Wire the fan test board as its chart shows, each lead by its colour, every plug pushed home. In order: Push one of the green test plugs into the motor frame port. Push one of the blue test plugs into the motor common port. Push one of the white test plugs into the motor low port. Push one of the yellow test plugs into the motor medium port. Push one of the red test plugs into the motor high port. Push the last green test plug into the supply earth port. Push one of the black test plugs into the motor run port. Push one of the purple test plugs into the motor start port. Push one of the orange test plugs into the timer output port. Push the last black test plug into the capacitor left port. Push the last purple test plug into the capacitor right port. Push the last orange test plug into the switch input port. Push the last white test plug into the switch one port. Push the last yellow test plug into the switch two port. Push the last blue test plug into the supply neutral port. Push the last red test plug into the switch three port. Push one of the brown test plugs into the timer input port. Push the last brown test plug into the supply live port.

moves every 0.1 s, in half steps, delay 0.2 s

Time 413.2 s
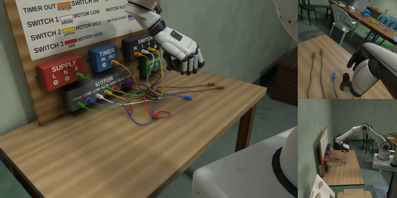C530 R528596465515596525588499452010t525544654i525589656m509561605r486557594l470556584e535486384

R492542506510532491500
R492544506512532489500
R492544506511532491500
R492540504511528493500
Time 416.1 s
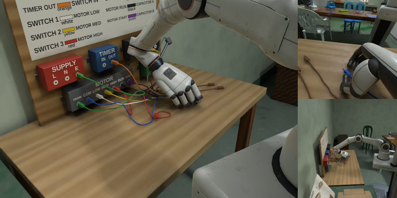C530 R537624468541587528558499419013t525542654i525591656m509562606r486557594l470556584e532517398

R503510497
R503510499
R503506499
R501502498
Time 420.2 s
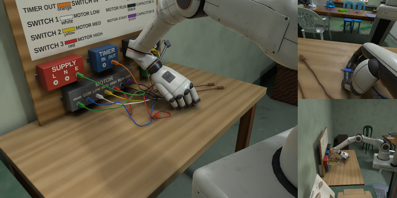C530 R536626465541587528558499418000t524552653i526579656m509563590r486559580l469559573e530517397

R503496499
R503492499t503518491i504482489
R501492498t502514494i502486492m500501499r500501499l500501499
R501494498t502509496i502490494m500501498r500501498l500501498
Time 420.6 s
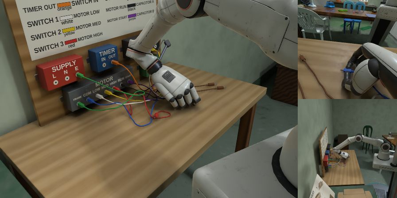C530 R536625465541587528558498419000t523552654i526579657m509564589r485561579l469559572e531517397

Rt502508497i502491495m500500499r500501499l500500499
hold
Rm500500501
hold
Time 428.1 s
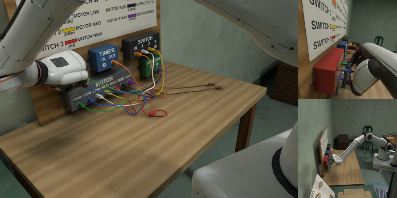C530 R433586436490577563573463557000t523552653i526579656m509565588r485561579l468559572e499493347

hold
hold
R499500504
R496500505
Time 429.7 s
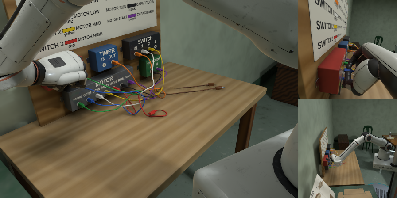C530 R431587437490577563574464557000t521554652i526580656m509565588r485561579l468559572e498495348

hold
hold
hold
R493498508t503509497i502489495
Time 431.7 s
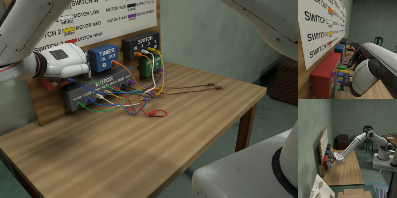C530 R435579432490577563573463557011t524544655i525590657m509562604r486558592l470556584e502486345

hold
hold
hold
R498506506497494497500
R494512513494490494500
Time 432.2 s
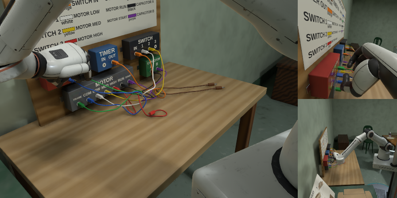C530 R435579432491577563573462557010t524544655i525590657m509561605r486557593l470555584e502486345

R492514516492488493500
R491514514494490494500
R493516508495494496500
R496516505
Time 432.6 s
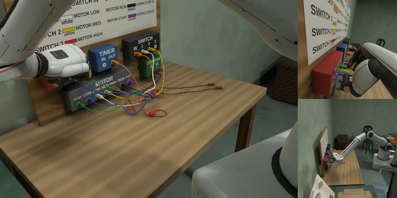C530 R433582435490580559567462563010t524544655i525590657m509561605r486557593l470555584e502488347

R499510502
R502506501
hold
hold
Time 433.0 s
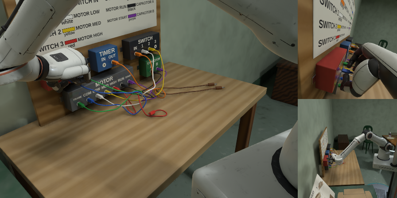C530 R432586436491581557566462565010t524544655i525590657m509561605r486557593l470555584e501490347

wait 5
Rt500505500i501495500
hold
Ri501494500
Rt500502500i500494500
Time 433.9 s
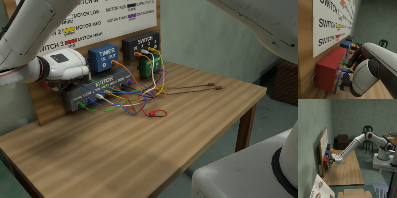C530 R432586436490581557566462565006t524547655i525587657m509561605r486557593l470555584e501490347

Rt500502500i500495500
Rt500503500i501494500
Rt500499500i500499499
R504498499t501506496i502492495m500501498r500500499l500500499
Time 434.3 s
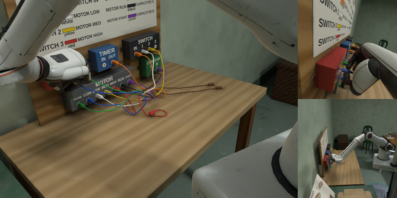C530 R432586436490581557566462565000t524550655i526581658m509561605r486557593l470555584e501490347

Rt502515492i503486491m500500496r500500496l501500496
Rt503521489i504480488m500500495
Rt502518491m500500495r500500496l501501496
Rt502519491m500500495r500500496l501501496
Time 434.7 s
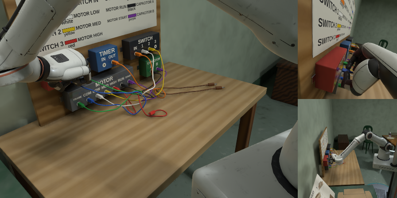C530 R433586436490581557566462565000t525552653i527580656m509562602r486557591l470555582e501490347

Ri504480488m500500496r500501496
Rm500500496r500501496l500501497
Rm500500496r500501496l500501497
Rm500500496r500501496l500501497
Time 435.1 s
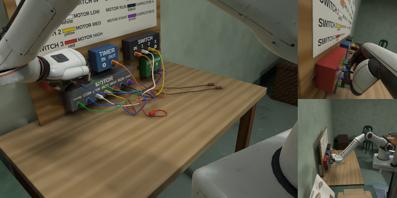C530 R432586436490581557566462565000t525552654i526580657m509562596r486557586l470556577e501490347

Rm500501496r500501497l500501497
R501498498
R498498499m500502498r499502498l500501498
R497498501
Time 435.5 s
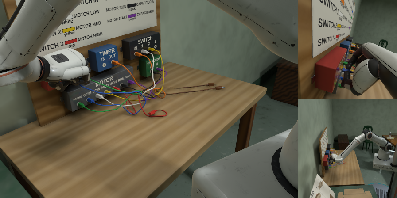C530 R432586436490581557566462565000t525552654i526580657m509563591r486558581l469558573e501490347

R495498502
R493498502i504479487m500500499r500502499l500501500
R492498504
R490498503
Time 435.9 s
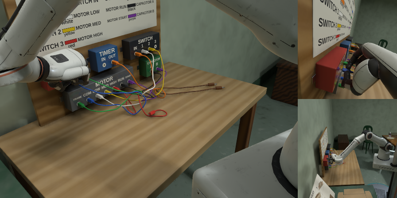C530 R432586436491581557566462564000t524553653i526580657m509564589r486560580l469559572e500490348

R490498503
R490496505
R489496507
R489498507
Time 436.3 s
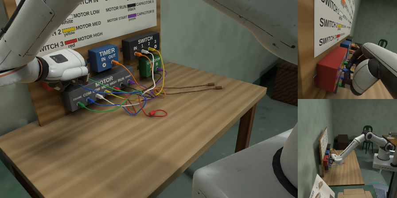C530 R432587436491581557567462564000t524553653i526580657m509564589r486561579l468560572e500491348

R489498507
R490498505
hold
R490498505
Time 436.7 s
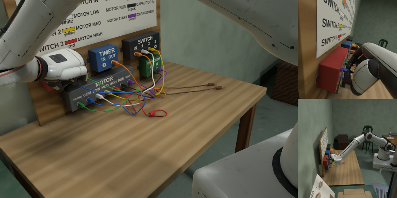C530 R431587437491581557567462564000t524553653i526580657m509564589r486561579l468560572e500492348

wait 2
R496496505t502509496i502489494
R501496504t501500500i500499500
R501496504t500499500i500501500
Rt500498500i500502500
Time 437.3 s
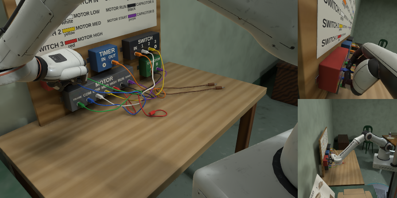C530 R431586437490581558567462564000t523553653i526580657m509564589r486561579l468560572e500491348

Rt500498500i500502500
Rt501498500i500502500
Rt501492501i499507499m500498506r500498505l501498504
R505496498i499506499m500497510l500499505
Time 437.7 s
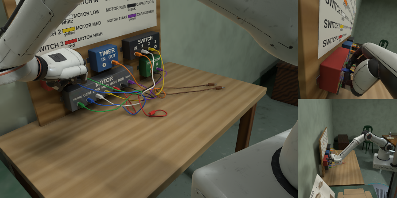C530 R430586438490581557566462565002t523550653i526583657m509564589r486561579l468560572e500492348

R506490496t500496501m500497511r500497509l500498504
R507482492m499500509r500499506l501497505
R514476484m499501506r500500505l502497505
R521474476r500500503l501500503
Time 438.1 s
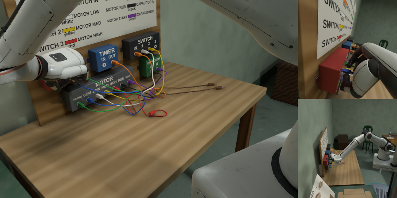C530 R431584437490581557566462565010t524544654i525589657m509561601r486558588l469557578e501490348

R522474474m500501502r500500503l501500503
R521478476500500500500
R516488484t501500500r500499502l500500503
Rl500500502
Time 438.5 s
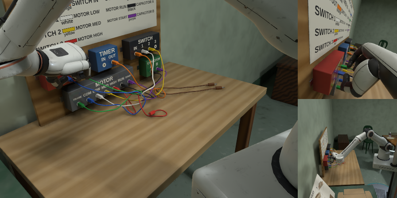C530 R435580432490581557566462565011t524544654i525590657m509562605r486558592l470556582e504483345

hold
hold
R511492504498494499500
R521490505494486498500
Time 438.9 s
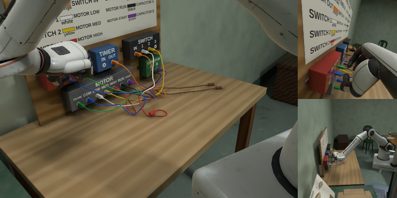C530 R436579431490581557566462565011t525544654i525590657m509562605r486557594l470555585e505483344

R531486509490480499500
R539488509486476497500
R545486511485472499500
R547486512485470499500
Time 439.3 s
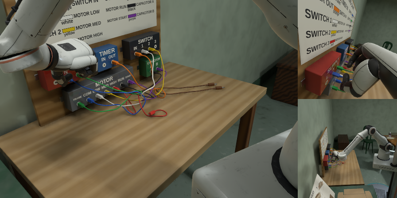C530 R440578433485584552557465574011t525544654i525590657m509562605r486557594l470555585e514473345

R549488511484468497500
R552490509484468497500
R554490510485468499500
R554490510485468499500
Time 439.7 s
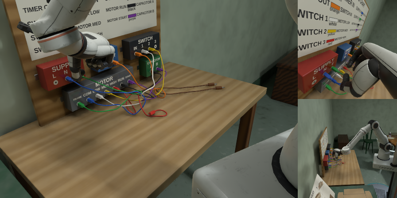C530 R449577434477590537537473589011t525544654i525590657m509562605r486557594l470555585e529462345

R554492508485468499500
R555492506485468501500
R556494504487468502500
R558496505489468501500
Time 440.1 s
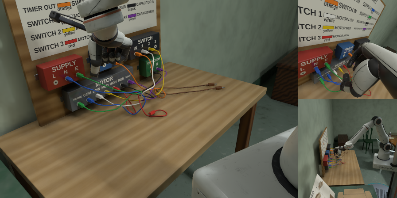C530 R460576436471594520514483598011t525544654i525590657m509562605r486557594l470555585e543455344

R559498506489468501500
R558500505489468502500
R550502502490472503500
R544506500493478502500
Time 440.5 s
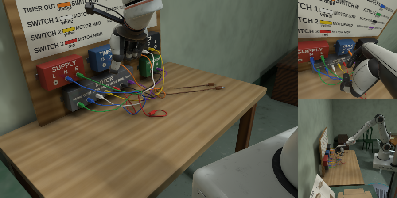C530 R473576436467595502486494599011t525544654i525590657m509562605r486557594l470555585e554452343

R537504502495480502500
R544510502494476504500
R551518505494470506500
R556530509494468506500
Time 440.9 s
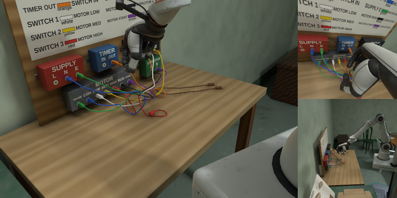C530 R480577436467594492471498596011t525544654i525590657m509562605r486557594l470555585e558451346

R557540513492466506500
R553556518492466506500
R550570526494468506500
R544582532494472506500
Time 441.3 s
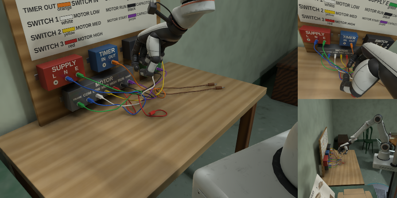C530 R492585437467592479448501586011t525544654i525590657m509562605r486557594l470555585e560456359

R537586534496474507500
R531584532498478506500
R526574528498482506500
R522560522499486504500
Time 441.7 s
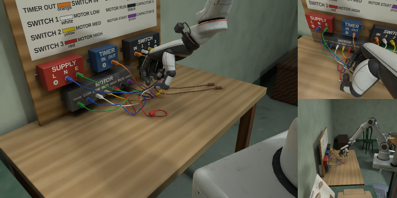C530 R501603443469589467430502572011t525544654i525590657m509562605r486557594l470555585e562471381

R517546519501490503500
R511524512501496503500
R505508504
hold
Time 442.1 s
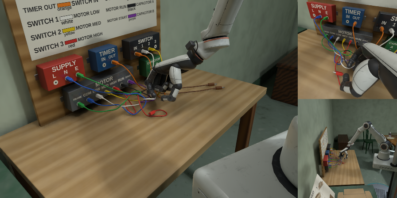C530 R505615448470588463423501564011t525544654i525590657m509562605r486557594l470555585e563481391

R499498497
hold
hold
hold
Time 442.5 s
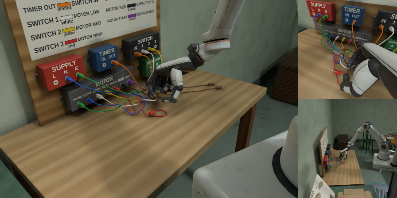C530 R505616448470588463423501564011t525544654i525590657m509562605r486557594l470555585e563481391

R498500499
hold
hold
hold
R504478495
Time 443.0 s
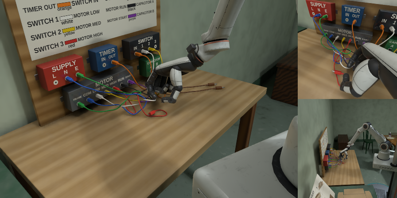C530 R505616448470588463423501564011t525544654i525590657m509562605r486557594l470555585e563481391

R506460494
R512454489
R516462484
R522476480
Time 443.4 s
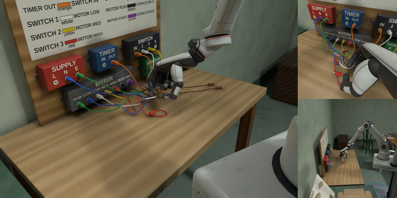C530 R506609447470588463424501565011t525544654i525590657m509562605r486557594l470555585e564477387

R524488481
R515496486
hold
hold
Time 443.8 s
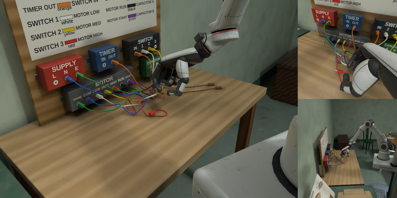C530 R510606444469588463424500565011t525544654i525590657m509562605r486557594l470555585e566473384

hold
R496526494500502500500
R490554492
R486564491500502500500
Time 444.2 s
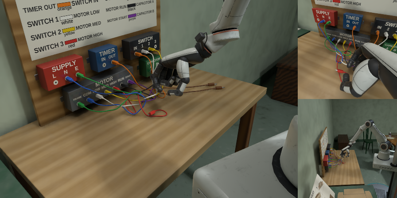C530 R510608444470588463424501565011t525544654i525590657m509562605r486557594l470555585e566474385

R485556495
R480544502i500499500
R476534509
R475524510
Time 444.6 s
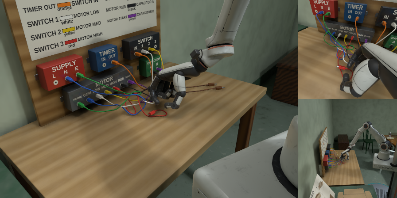C530 R505622443469588463424501565011t525544654i525590657m509562605r486557594l470555585e563482391

R479518512
R487514508
R490512503i499499500
R494508498
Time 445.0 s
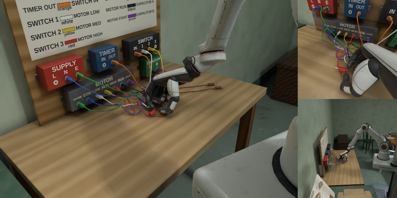C530 R501626446469588463424501565011t525544654i525589657m509562605r486557594l470555585e561486394

R496504494
R495502490
R490500486
R489500483
